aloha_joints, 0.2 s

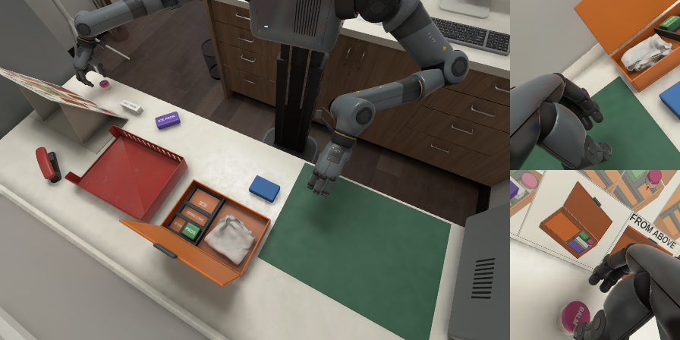R joints -14 64 26 58 80 -52 -27, 332 -809 58, 0 1 -100, 92 -39 0, 54, tips 17 12 124, 27 81 125, 6 82 125, -13 40 67. L joints -3 60 -26 135 14 -60 53, 499 226 128, 18 -2 -98, -98 9 -18, 27, tips 17 -25 123, 25 -68 124, 6 -69 125, -15 -69 121. Torso joints 796. Base. Camera 829 201 800, -40 -22 -89, -38 92 -5
[-0.049, 1.044, -0.452, 2.348, 0.240, -1.045, 0.917, 0.28, 0.017, -0.025, 0.123, 0.025, -0.068, 0.124, 0.006, -0.069, 0.125, -0.015, -0.069, 0.121, -0.252, 1.124, 0.447, 1.015, 1.401, -0.906, -0.464, 0.56, 0.017, 0.012, 0.124, 0.027, 0.081, 0.125, 0.006, 0.082, 0.125, -0.013, 0.040, 0.067, 0.796, 0.000, 0.000, 0.000]

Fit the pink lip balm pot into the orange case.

[-0.048, 1.044, -0.452, 2.348, 0.240, -1.046, 0.917, 0.28, 0.017, -0.025, 0.123, 0.026, -0.068, 0.124, 0.006, -0.068, 0.124, -0.015, -0.068, 0.121, -0.254, 1.123, 0.444, 1.018, 1.393, -0.899, -0.460, 0.56, 0.017, 0.011, 0.124, 0.027, 0.082, 0.125, 0.006, 0.083, 0.125, -0.013, 0.040, 0.067, 0.796, 0.000, 0.000, 0.000]
